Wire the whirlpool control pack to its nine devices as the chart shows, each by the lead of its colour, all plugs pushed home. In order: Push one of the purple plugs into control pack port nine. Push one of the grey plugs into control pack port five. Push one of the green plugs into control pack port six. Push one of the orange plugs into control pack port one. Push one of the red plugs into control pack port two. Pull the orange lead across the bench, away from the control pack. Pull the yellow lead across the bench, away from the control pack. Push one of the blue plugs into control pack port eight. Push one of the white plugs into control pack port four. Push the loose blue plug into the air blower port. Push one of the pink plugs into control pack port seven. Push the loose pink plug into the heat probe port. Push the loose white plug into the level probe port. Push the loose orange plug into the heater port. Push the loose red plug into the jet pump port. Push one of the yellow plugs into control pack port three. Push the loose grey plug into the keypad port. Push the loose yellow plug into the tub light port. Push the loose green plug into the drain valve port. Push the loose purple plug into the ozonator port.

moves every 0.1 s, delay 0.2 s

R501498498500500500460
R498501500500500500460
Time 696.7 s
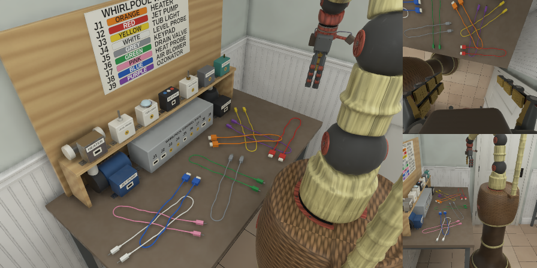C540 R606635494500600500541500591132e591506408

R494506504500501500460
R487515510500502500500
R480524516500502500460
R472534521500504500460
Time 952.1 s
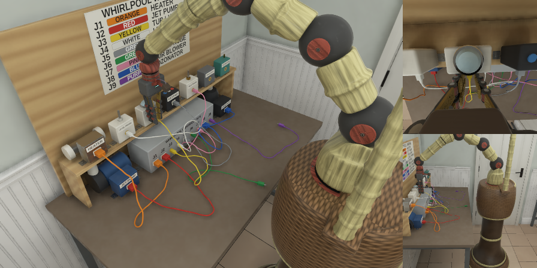C540 R454672486500600501563499578024e528542438

R537488482500502500500
R549493476500505500500
R555499473500512500500
R554503474500522500500
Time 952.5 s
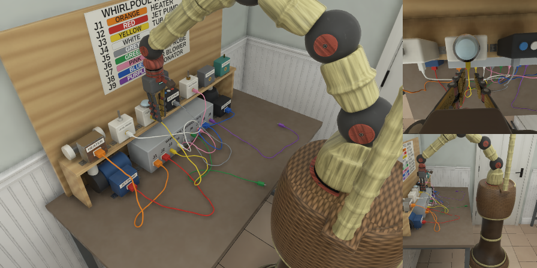C540 R463667481500600501564499577024e536532433

R551507477499531499500
R548512481499536499500
R546517485499538499500
R544519487499539500500
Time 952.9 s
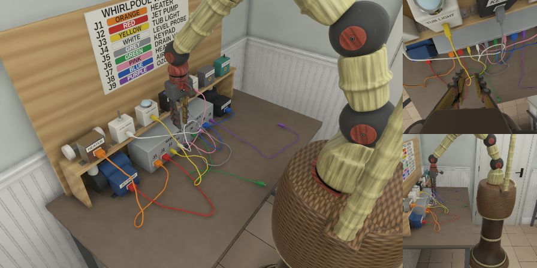C540 R485669470500600501586500551024e547524428

R542519488499541500500
R541520489500542500500
R540521490500542499500
R539522490500542499500
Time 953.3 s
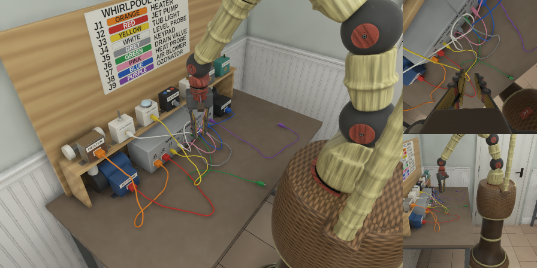C540 R504679464500600500599500489024e552522428

R538522490500543500500
R538521491500543500500
R539521491500542500500
R540522490500542500500
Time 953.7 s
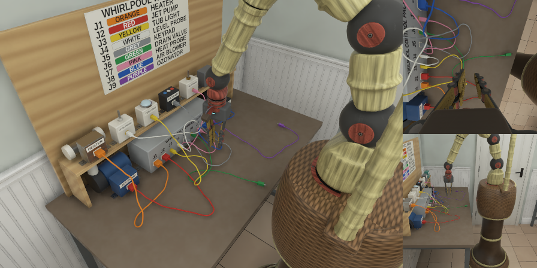C540 R519688460500600500575500434024e554524430

R540523490500542500500
R540523490500541500500
R542524490500539500500
R543524489501538500500
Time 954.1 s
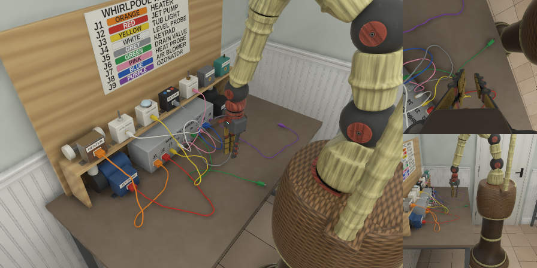C540 R535698456500600500525500403024e557528435

R542525489501534500500
R539525490500529500500
R532526492500521500500
R524525494500513500500
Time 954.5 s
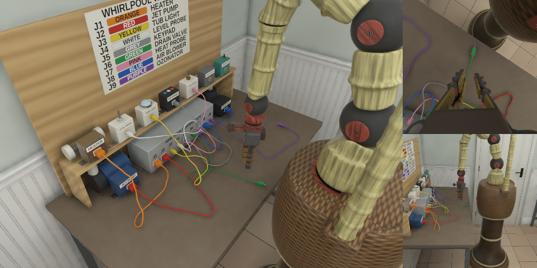C540 R550708452500600500481500402024e560536442

R516522495500507500500
R508518497
R502511499
hold
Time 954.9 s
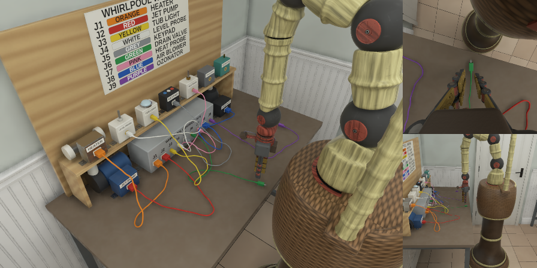C540 R559719450500600500463500407024e560545448

hold
hold
hold
hold
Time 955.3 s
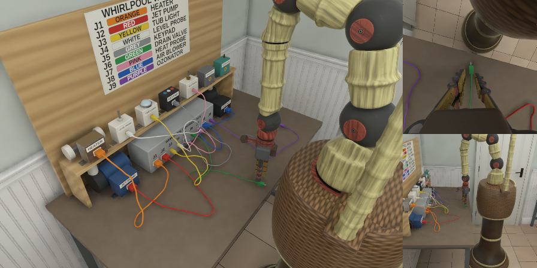C540 R559720449500600500463500407024e560546448

R499499500
hold
hold
hold
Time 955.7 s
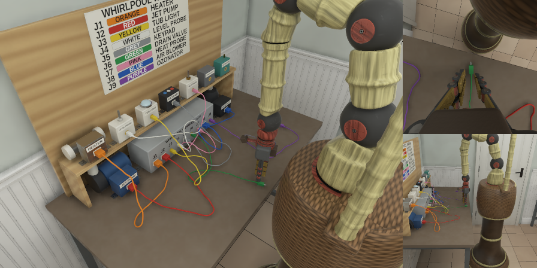C540 R558720450500600500463500407024e559546448

R501505498500501500500
R500510496500502500500
R500514496
R500513499500501501500
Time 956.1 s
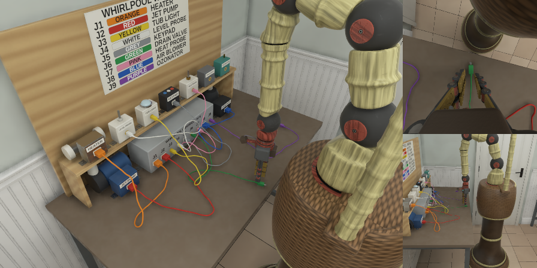C540 R558723449500600500462500408024e558548449

R501512499
R501509500
R501507500
R501504499
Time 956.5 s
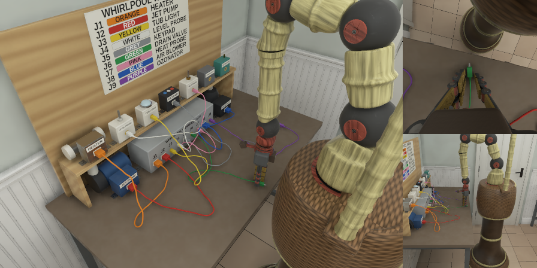C540 R558728449500600500461500408024e557554451

hold
hold
R501501499500500500476
hold
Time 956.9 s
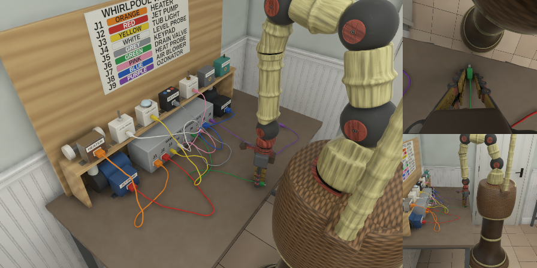C540 R558729449500600500461500408024e556555451

hold
hold
hold
hold
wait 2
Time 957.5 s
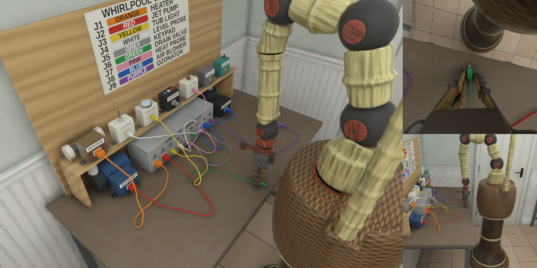C540 R558729449500600500461500408023e556555451

hold
hold
hold
hold
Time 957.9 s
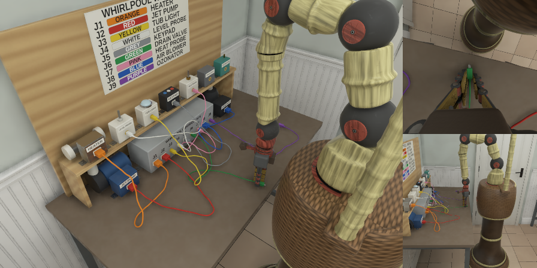C540 R558729449500600500461500408013e556555452

R500499500
R501491499
R502482500
R506475507
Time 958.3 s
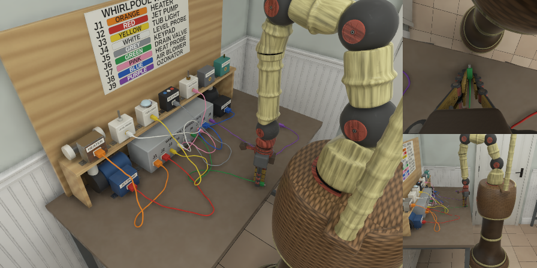C540 R558727449500600500461500408012e556554451

R511475516
R519480532
R525487545
R526490553500496500500
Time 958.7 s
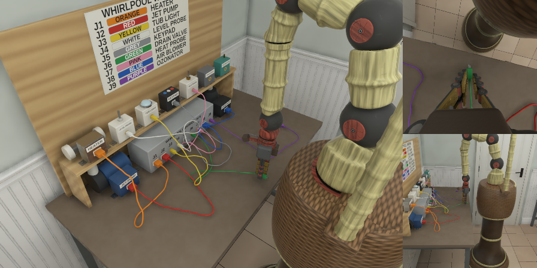C540 R562719455499600500461500408012e565545452

R523490552500492500500
R514489541500489500500
R506489527500487500500
R501490518500486500500
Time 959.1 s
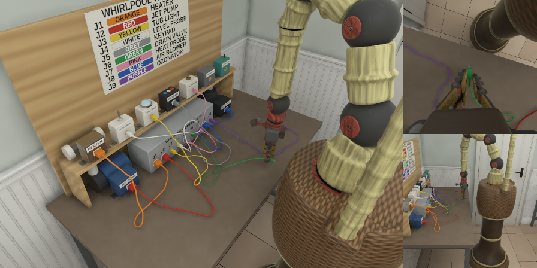C540 R572715476500600499472500404012e575542464

R500490515500486500500
R500491516501486500500
R500492515501488500500
R500494510500490500500
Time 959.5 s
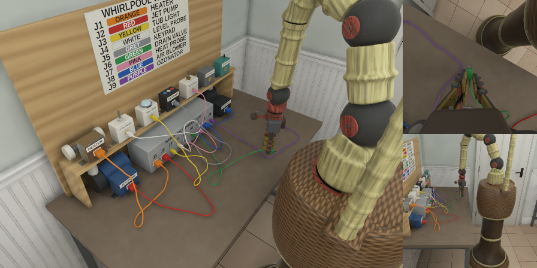C540 R572712482500600500490500401012e578540464

R500497504500493500500
Re485494542
R500498498
Re484494542
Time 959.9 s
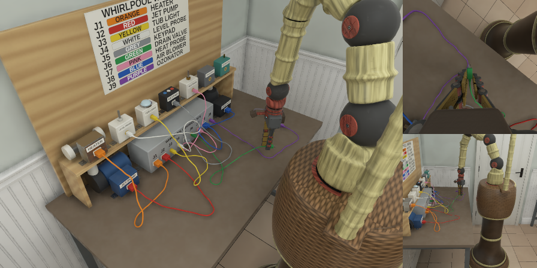C540 R572711485500600500500500400012e578539464

Re485494542
Re485495543
Re485495543
Re485495542
Re485494542
Re484494542
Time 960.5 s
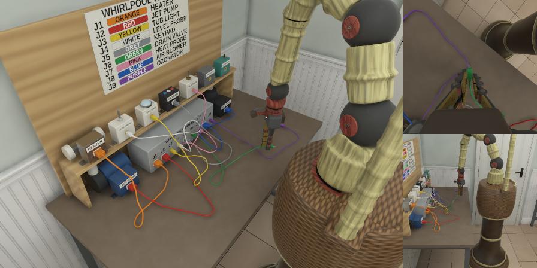C540 R572711485500600500500500400012e578539464

Re485494542
Re485495542
Re485495542
Re485495542
Re485495542
R499498498
R498498498
Re483494541
R500498498
Re485494542
Re484494542
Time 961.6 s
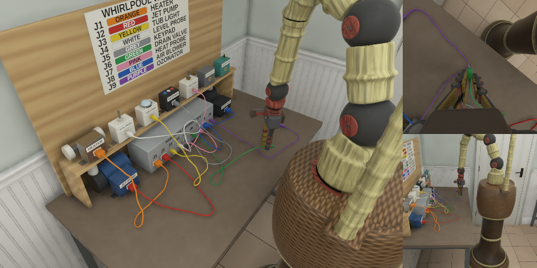C540 R571711485500600500500500400012e578539464

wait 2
R497495503500497500500
R494490508500492500500
R490484516500484500500
R487480521500477500500
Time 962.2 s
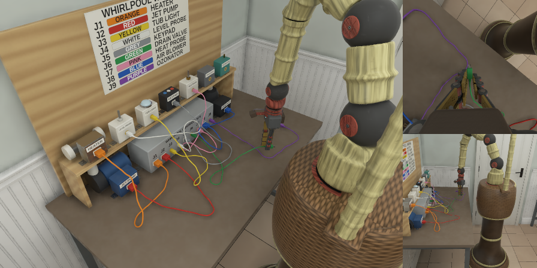C540 R570709487500600500505500400012e578538463

R484476526500468500500
R483474527500462500500
R483474528500457500500
R484475527500456500500
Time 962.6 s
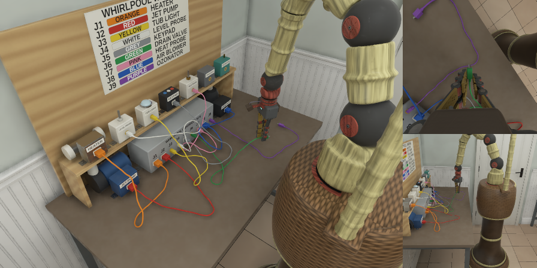C540 R565702496500600501539500408012e577533461

R485476527500455500500
R485476526500454500500
R485477525500454500500
R484476525500454500500
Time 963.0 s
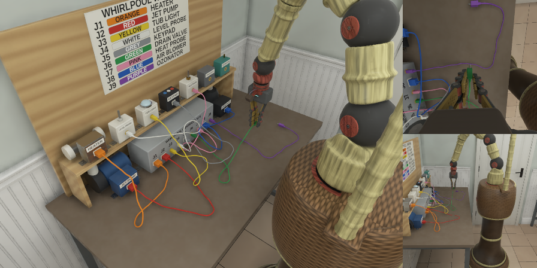C540 R558693508500600500586500449012e576530459

R484476525500454500500
R484476526500454500500
R483477527500456500500
R481476530500457500500
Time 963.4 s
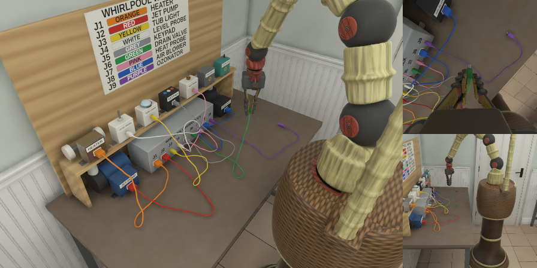C540 R552683519500600500599500512012e575529460

R479477532500459500500
R476478535500463500500
R472482540501475501500
R468487544501488501500
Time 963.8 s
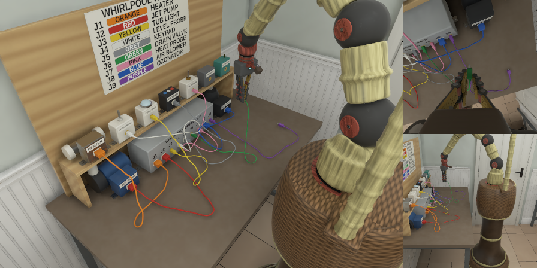C540 R543674534501600499571500570012e572532463

R466494543501496500500
R466498539
R470502531
R475503523501500501500
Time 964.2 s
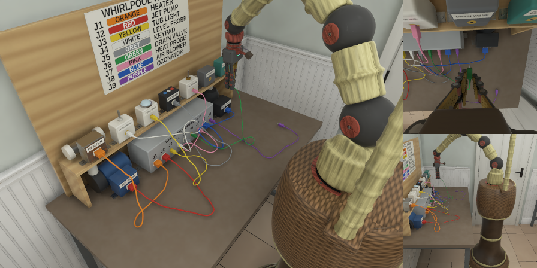C540 R529671552501600499562500578012e565543472

R483502514
R489501508
R493499504
R495499502
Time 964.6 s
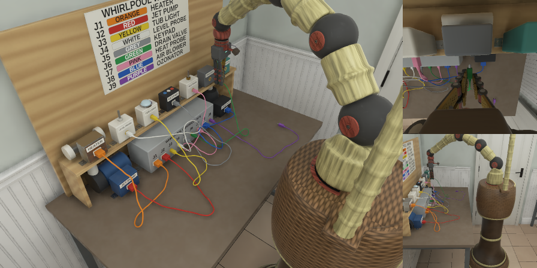C540 R521673560500600500562500578012e561551476

R497499501
R498499500
hold
hold
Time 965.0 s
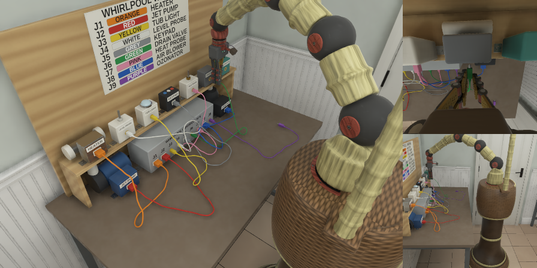C540 R520673561500600500562500578012e560553477

R500497498
hold
hold
hold
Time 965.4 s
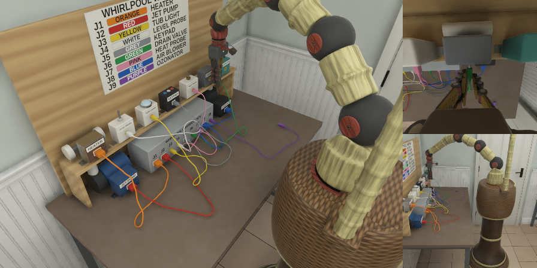C540 R519673562500600500562500578012e560553477

R501499498
R502499498
hold
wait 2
R499498499501499500500
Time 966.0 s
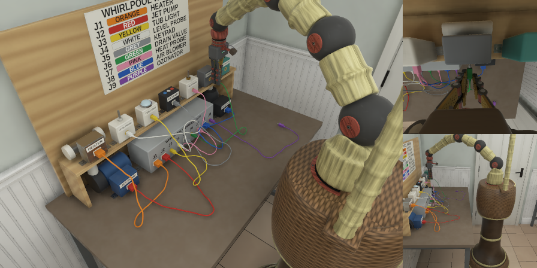C540 R520673562500600500562500578012e560553477

R497498500501497499500
R497497500
R497498500
R497498500
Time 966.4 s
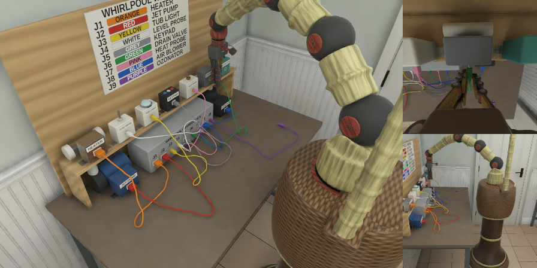C540 R519673562501600501560499580012e559554477

R497498501
R497497502
R497498502
R495498503
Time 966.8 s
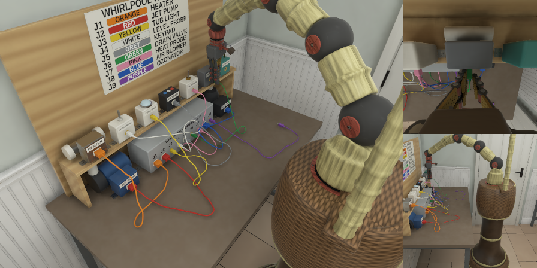C540 R517673563501600500560499580012e559555478

R494498504
R493498505
R493498505
hold
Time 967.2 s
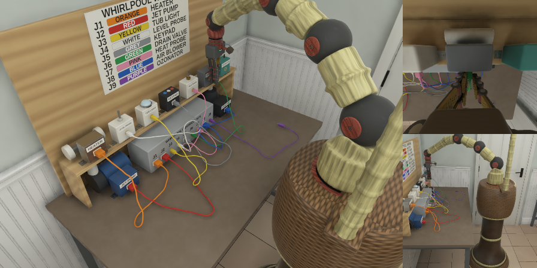C540 R516673564502600499560499580012e557558479

hold
R500498500
R502498498
R503498497
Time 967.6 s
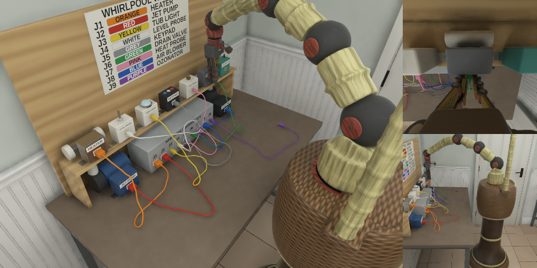C540 R516673564501600500560499580012e557558479

R504498496
hold
hold
R504498496500500500511
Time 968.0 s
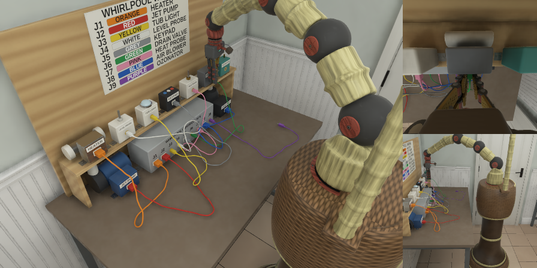C540 R516673564501600501560499580012e558556478

hold
hold
hold
hold
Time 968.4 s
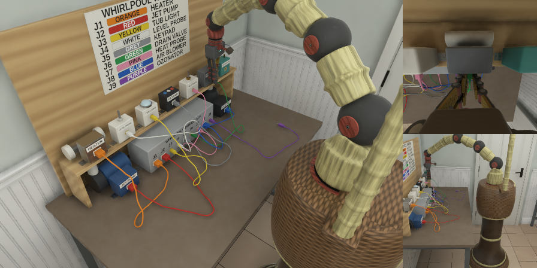C540 R516673564500600501560499580012e558555478

hold
hold
hold
R499498499
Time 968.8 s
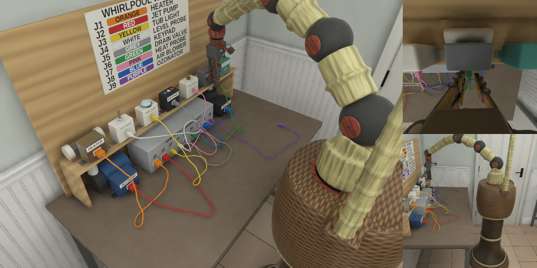C540 R517673564500600501560499580024e558555478

R499491499
R500484497
R509482490
R522486480
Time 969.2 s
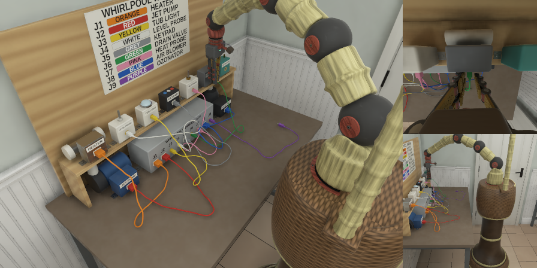C540 R516671564501600501560499580024e559554477

R537491470
R545494464
R547497463
R542498466
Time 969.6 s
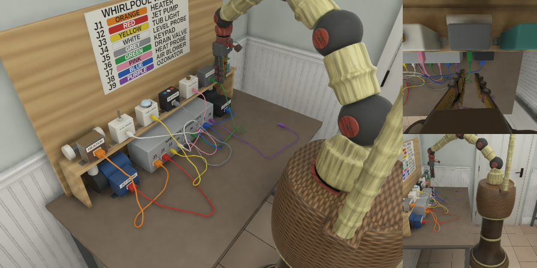C540 R529667553500600501560499580024e566541470

R534499472
R527500477
R519499484
R514498489
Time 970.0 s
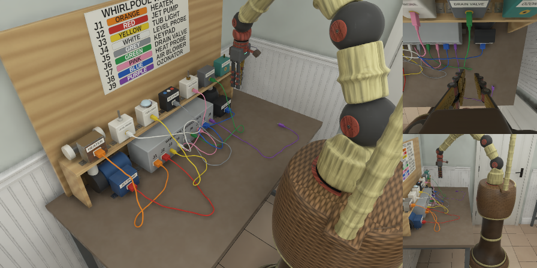C540 R544667542500600502560499580024e574531463

R507497494
R503498496
hold
hold
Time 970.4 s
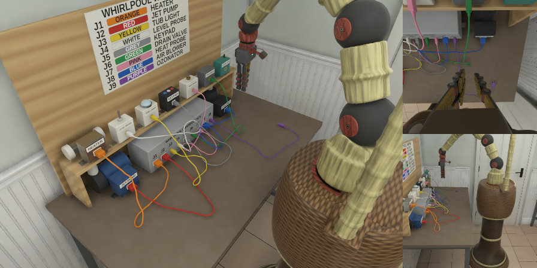C540 R548667539500600501560499580024e575530462

B500499500
B500491500
B501479500
B501467500
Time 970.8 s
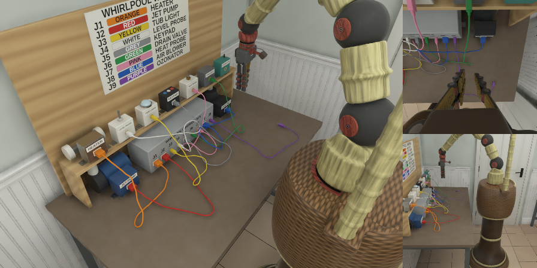C540 R548667539501600501560499580024e576530463

B501464500
B501469500
B501482500
hold
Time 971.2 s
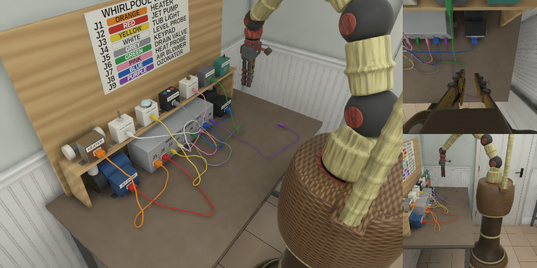C540 R557668551500600500560499580024e584530474

hold
hold
hold
hold
